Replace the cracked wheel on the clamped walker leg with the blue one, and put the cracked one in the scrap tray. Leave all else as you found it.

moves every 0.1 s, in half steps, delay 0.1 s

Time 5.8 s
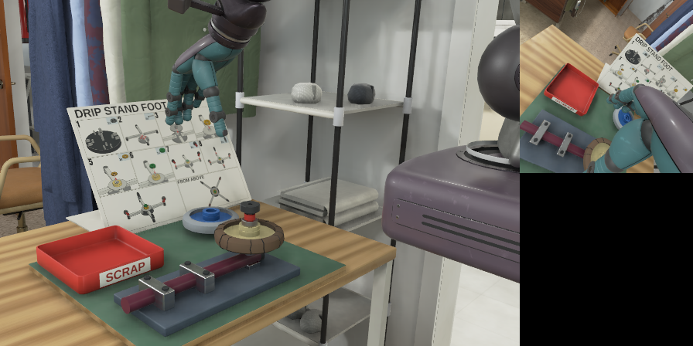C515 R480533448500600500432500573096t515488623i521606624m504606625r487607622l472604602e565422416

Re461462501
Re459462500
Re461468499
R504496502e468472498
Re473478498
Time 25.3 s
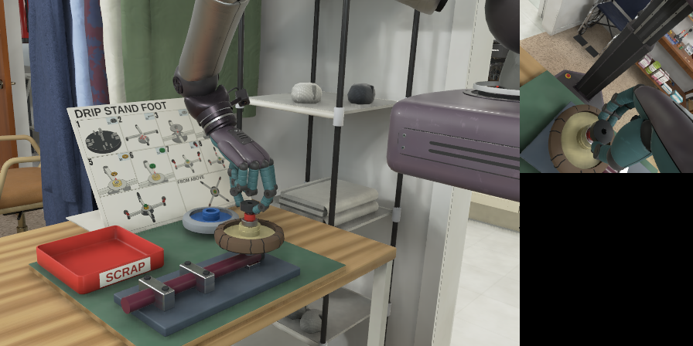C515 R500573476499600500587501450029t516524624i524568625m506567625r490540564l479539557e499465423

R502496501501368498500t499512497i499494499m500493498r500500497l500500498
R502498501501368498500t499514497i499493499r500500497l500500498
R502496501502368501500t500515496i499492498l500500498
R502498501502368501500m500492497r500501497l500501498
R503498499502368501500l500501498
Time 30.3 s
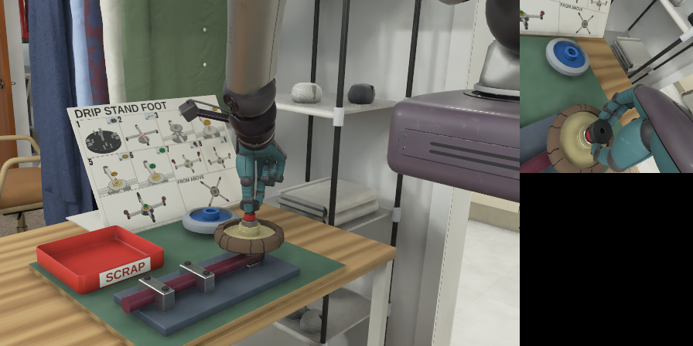C515 R501572476500600499526501596034t515521624i523571625m506570625r490543556l478542551e503463383

R502498501500630500500i500503500r500498507l501498505
R504498502499632497500r500499504l500499504
R504498502498632499500
R506498502498632499500r500500502l500500502
R506498502500632500500
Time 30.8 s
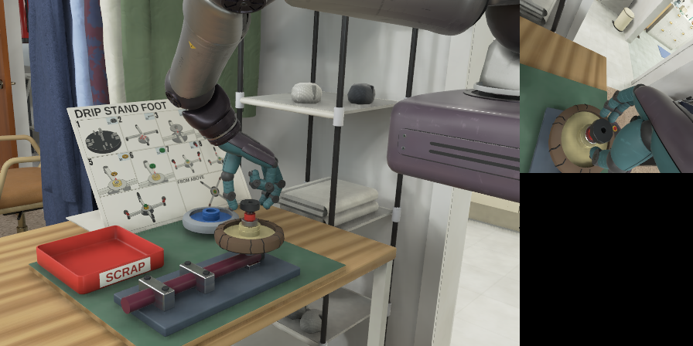C515 R500572476499600501595501531044t515517624i523576625m506577625r490541562l478540557e498483387

R506498502498632499500r500500502l501500502
R504498502497632501500r500500502
R504498502497632501500
R504498502499632502500l500500501
R504498502499632502500r500499501e510482586
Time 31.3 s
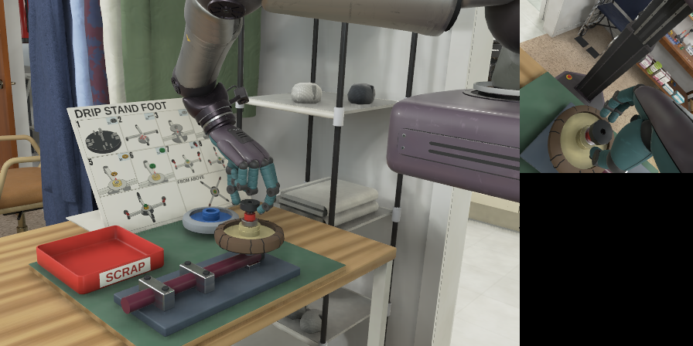C515 R500572476501600501576500435044t515517624i523576625m506577625r490541565l479539559e495483414

R504500502499632502500
R504498502499632502500
R503498503501632503500
R504498502501632503500
R502498501499632502500e511456511
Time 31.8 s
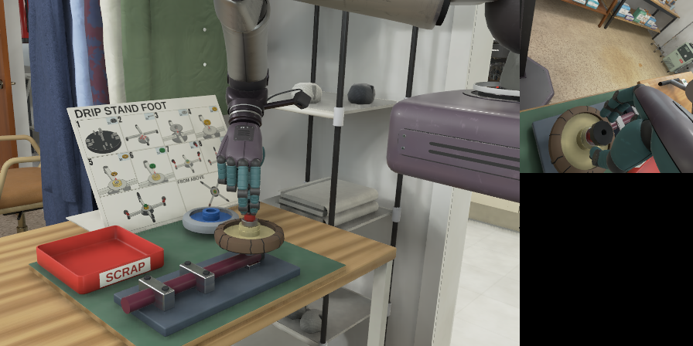C515 R500572476501600501483501401044t515517624i523576625m506577625r490540566l478539560e497477428

R503498499499632502500
R503498499499630502500
R504498500502630501500e506450464
R504498502502630501500
R504498502500630500500e506452433
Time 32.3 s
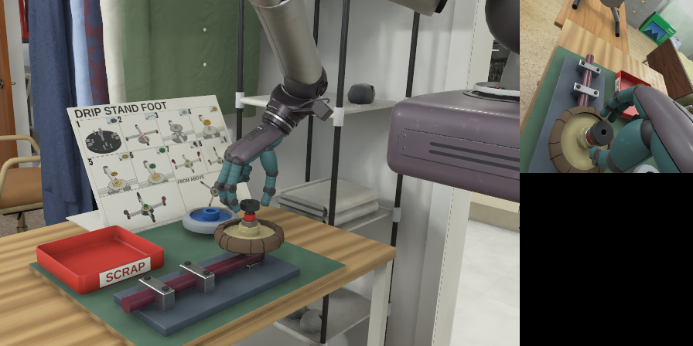C515 R500572476501600500407500464044t515517624i523576625m506577625r490540566l478539560e499465427

R504498500500630500500
R504498500500630500500e510456407
R503498499503630499500
R503498499503630499500
R503500499503630499500
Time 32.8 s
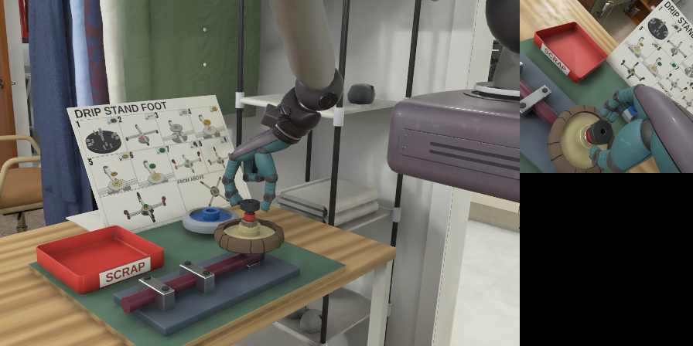C515 R500572476500600499421501561045t515517624i523576625m506577625r490540566l478539560e502455410

R503500499502630501500
R499500497500630500500
R500498496500630500500e503510462
R497498497501630498500
R498498499501630498500
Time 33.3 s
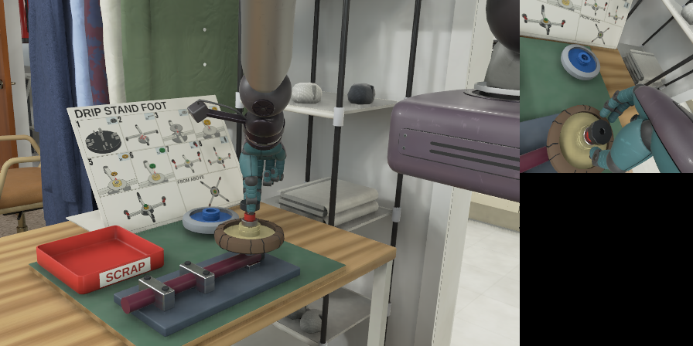C515 R501572476499600499512501599045t515517624i523576625m506577625r490540566l478539560e505450396

R498498499499630497500
R498498499498630499500
R497498501498630499500
R497498501500630500500
R498498504500630500500
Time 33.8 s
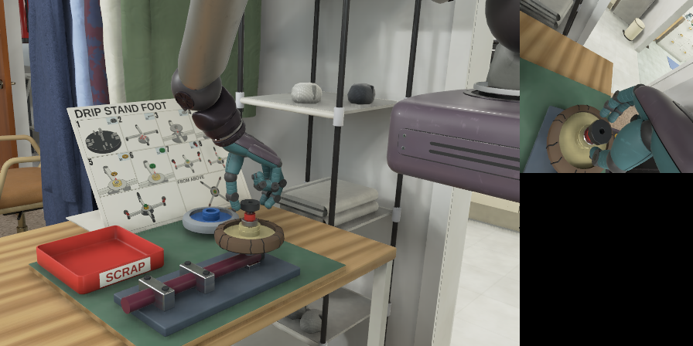C515 R501572476499600500591501541045t515517624i523576625m506577625r490540566l478539560e500459402

R498498504498630499500
R500498504498630499500
R500498504497628501500
R500498504499600502500
R502498505499558502500
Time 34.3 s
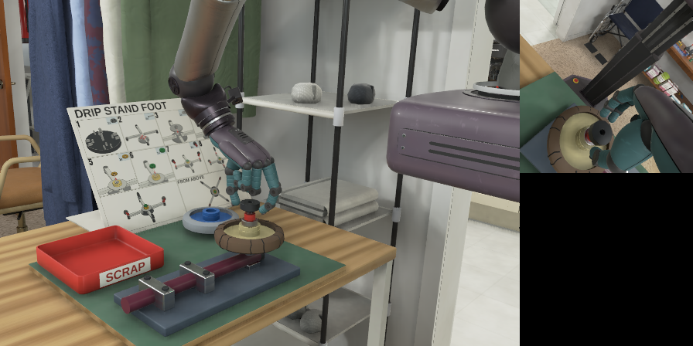C515 R500572476500600501582500443045t515517624i523576625m506577625r490540566l478539560e499465424

R501498503
R502498501500504500500
hold
Rm500499500
R503500503t500505500i500496500m500495500
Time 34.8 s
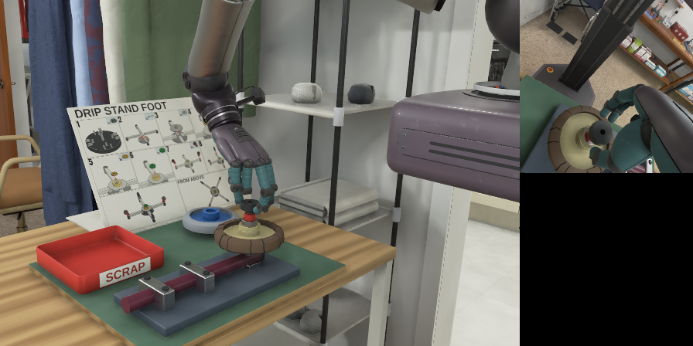C515 R500572476500600501565500424045t515517624i523576625m506577625r490540566l478539560e500465430

R503502503499498502500
R503502503497496501500i500496500m500495500
R502502501499494502500t500503500i500496500m500495500
R502500501500492500500t500503500i500496500m500495500
R503500499500490500500i500496500m501500500
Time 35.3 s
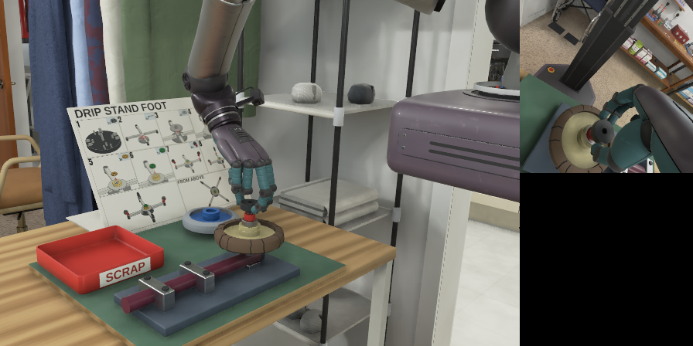C515 R500573476500600500567500426034t515522624i523571625m506571625r490540566l478539560e500466430

R502498501500482500500t500503500i500496500
R502500501500472500500i500499500m500497499
R502500501500446500500t500508498i500497499m499493498r500500498l501500498
R504500500500412500500t500510498i499495499r500500497
R503498499500386500500t500510498i499494499r500500497l501500497
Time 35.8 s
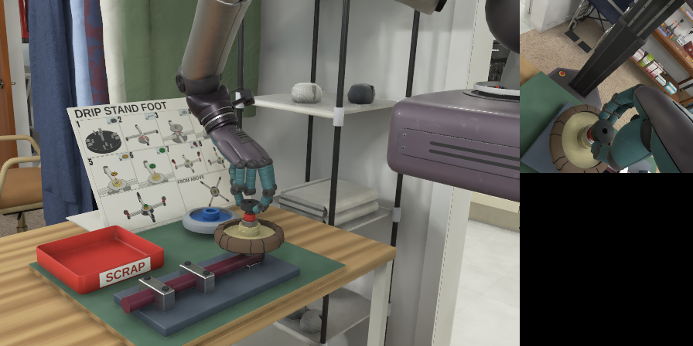C515 R500573476500600500580500440030t516524624i524569625m506569625r490540566l479539559e499466427

R503498499500374500500t500512497m500494498r500500497
R502498501500370500500t500513497i500493498m500493498r500500497l501500498
R503498499502370501500t500514497r500500497l500500498
R503498499502370501500t499515497i499492498m500491498r500500497l500500498
R503498499502370501500l500500498
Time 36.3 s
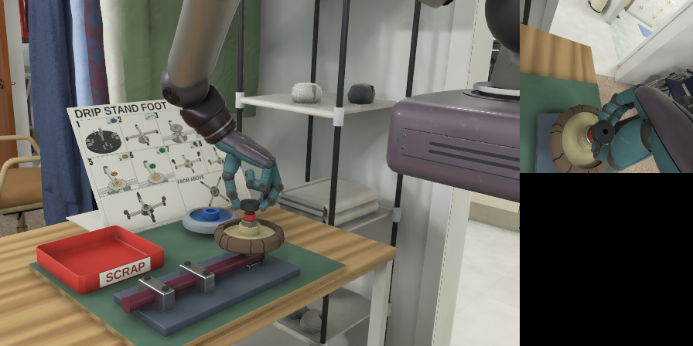C515 R500573476500600499595501530029t516524624i524568625m506568625r490540561l479540555e500460407

R502498501501370498500t500516496r500501497l500501498
R503498499503370499500
R504498500502370501500
R504498502502372501500t500516496m500493498r500501499l500501498
R504498502500372500500
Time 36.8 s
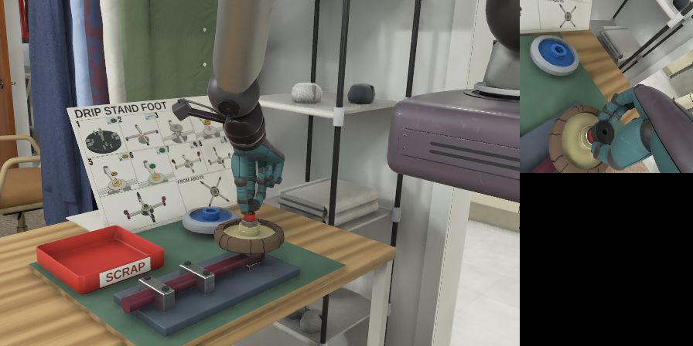C515 R500573476501600500524500597029t516524624i523567625m506567625r490540558l478541553e504452395

R504498502500372500500e489508547
R504498500499370502500t499516496i500494499r499501499
R504498500499370502500e478534580
R504498502499372502500
R506498502499372502500e484546597
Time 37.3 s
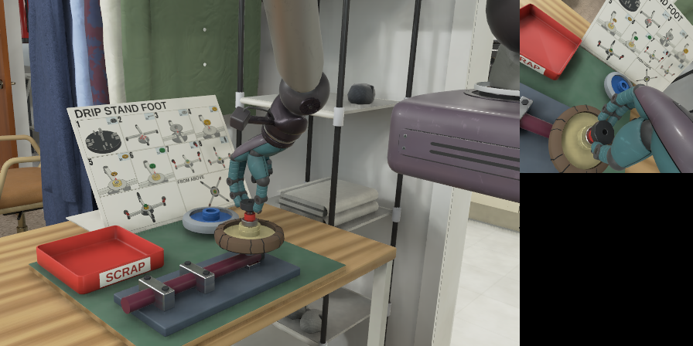C515 R500572476501600501430500572029t516523624i524567625m506567626r490542556l478541551e502453406

R506498502497372501500e489548595
R505498504497370501500e490554582
R505498504497370501500
R505498504497370501500e494556558
R503498503497372501500
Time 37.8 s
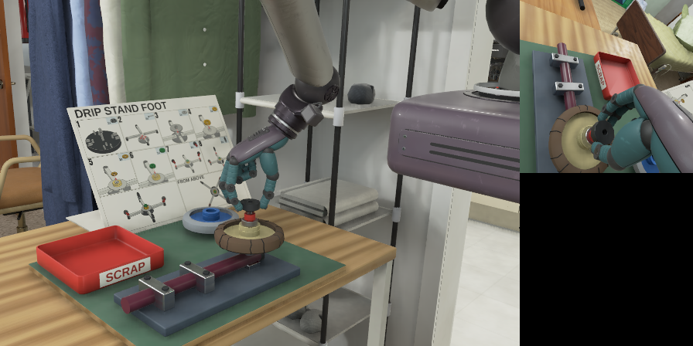C515 R500572476501600501402501479029t515523624i524567625m506567626r490542556l478541551e499464424

R503498503498372499500
R503498503500370500500e491552511
R502498505500370500500
R501498503500370500500
R501498503500370500500
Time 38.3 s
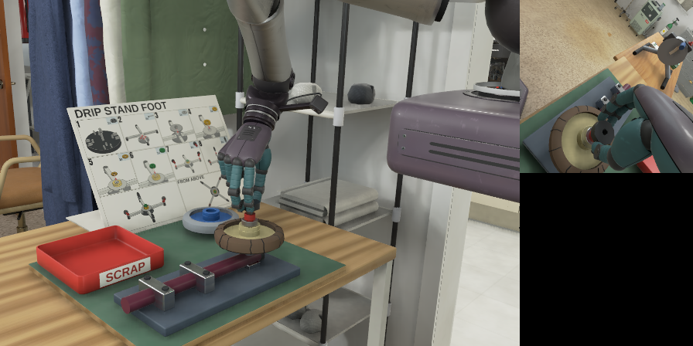C515 R501572476500600500467500406029t515524624i524567625m506568626r490542556l478541551e498475429

R501498503500370500500e487542453
R501498503500370500500
R499498502500370500500
R499498502500370500500
R499498502502370501500
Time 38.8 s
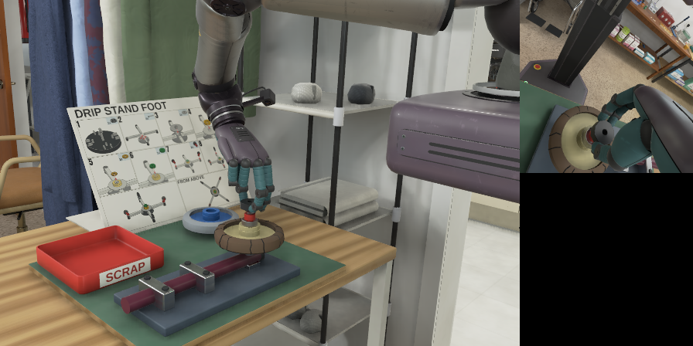C515 R501572476500600500562500422029t515524624i524567625m506568626r490542556l478541551e495483418

R500498500502370501500
R500498500502370501500e511506377
R500498500502368501500
R500498500502368501500
R500498500502368501500
